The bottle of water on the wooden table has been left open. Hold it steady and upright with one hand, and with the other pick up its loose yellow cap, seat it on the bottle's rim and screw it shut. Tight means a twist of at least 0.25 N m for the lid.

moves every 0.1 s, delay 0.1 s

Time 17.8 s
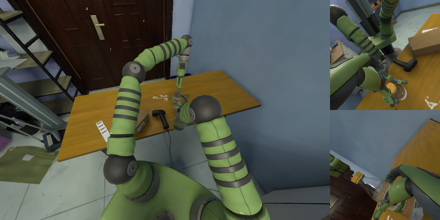C551 R526652406455501589589500545073t515496646i524583644m506584644e537570304 L528618405500599511512489599060t515497645i523422643m506422643e469569359

R511498478t500489497i499513499e501493496 L495472488e505473482
R515497470i500504500e504490495 L494473486e501475482
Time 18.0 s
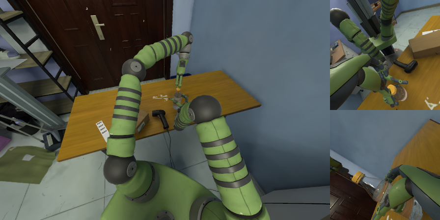C551 R527652405455501589589500545091t515488645i523594644m506593644e537570304 L527614404500599511512489599060t515497645i523422643m506422643e470564356

R518496464e506487494 L493476485e497479485
R520494462e507486493 L493480484
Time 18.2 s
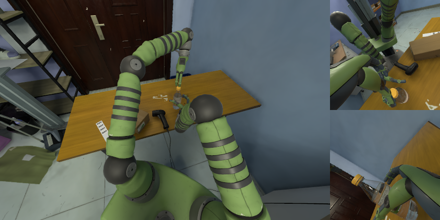C551 R529652400455501589589500545102t515482643i523600643m506598644e537568303 L526609402500599511512489599060t515497645i523422643m506422643e470560353

R521492461e508485492 L494485486
R520489461e508483491 L495489489
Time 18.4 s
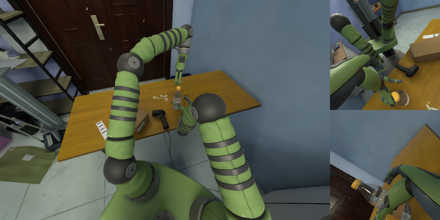C551 R532651394455501589589500545102t515482643i523598644m506599643e538565302 L525606400500599511512489599060t515497645i523422643m506422643e469556350

R517489466e508485492 L498493492
R512489474e506488493
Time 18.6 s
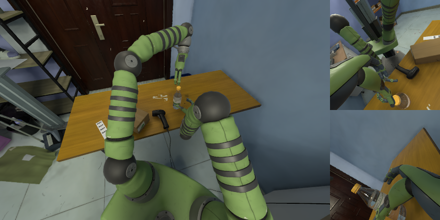C550 R535650391455501589589500545102t515482643i523598644m506599643e539563304 L523604402500599511512489599060t515497645i523422643m506422643e467555353

R508493485
L500499499
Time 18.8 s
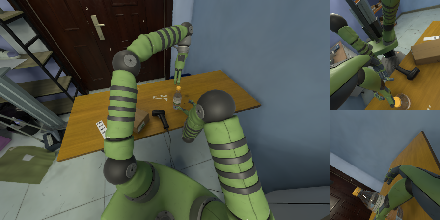C551 R538647382455501589589500545102t515482643i523598644m506599643e541559299 L524603397500599511512489599060t515497645i523422643m506422643e467554349

hold
hold
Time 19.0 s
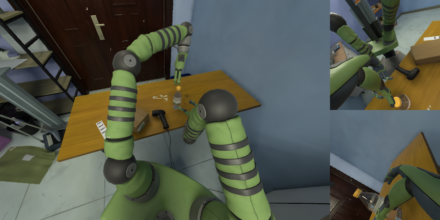C551 R539647381455501589589500545102t515482643i523598644m506599643e541558298 L524603397500599511512489599060t515497645i523422643m506422643e467554349

hold
hold
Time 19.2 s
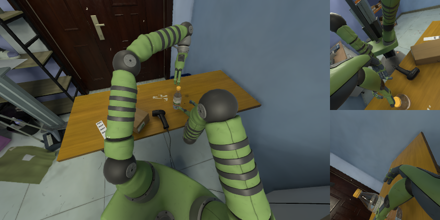C551 R539647381455501589589500545102t515482643i523598644m506599643e541558298 L524603397500599511512489599060t515497645i523422643m506422643e467554349

hold
hold
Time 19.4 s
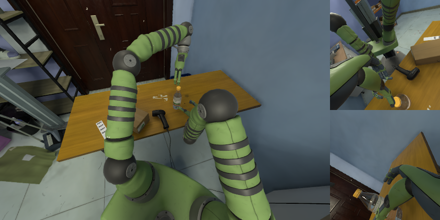C551 R539647381455501589589500545102t515482643i523598644m506599643e541558298 L524603397500599511512489599060t515497645i523422643m506422643e467554349

hold
hold
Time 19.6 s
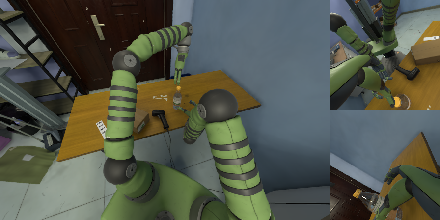C551 R539647381455501589589500545102t515482643i523598644m506599643e541558298 L524603397500599511512489599060t515497645i523422643m506422643e467554349

hold
hold
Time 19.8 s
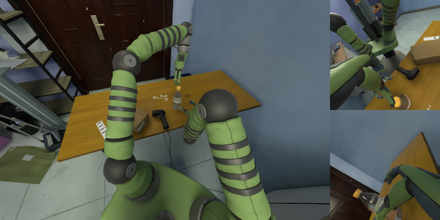C551 R539647381455501589589500545102t515482643i523598644m506599643e541558298 L524603397500599511512489599060t515497645i523422643m506422643e467554349

done
